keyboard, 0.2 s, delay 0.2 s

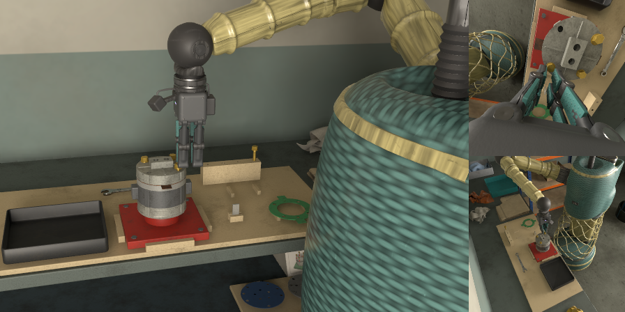R -78 457 1083, 0 100 0, -24 0 97, 12. Base. Camera 642, 1 38 92, 100 -3 0

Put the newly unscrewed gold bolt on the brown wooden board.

> x5
